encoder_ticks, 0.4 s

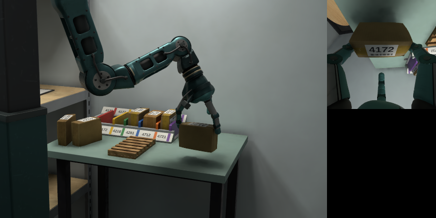R joints 30 11 104 -26 -92 -96, 456 -229 126, 40 5 -91, 34 92 20, 119, tips 0 -74 153, 63 37 154, -49 28 156. Torso joints 785. Base. Camera -704 -906 455, 79 57 -22, 59 -81 2
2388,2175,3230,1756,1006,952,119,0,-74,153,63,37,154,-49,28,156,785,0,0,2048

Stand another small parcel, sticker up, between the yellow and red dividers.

2311,2197,3382,1780,872,827,105,0,-64,155,50,29,155,-49,28,156,785,0,0,2048
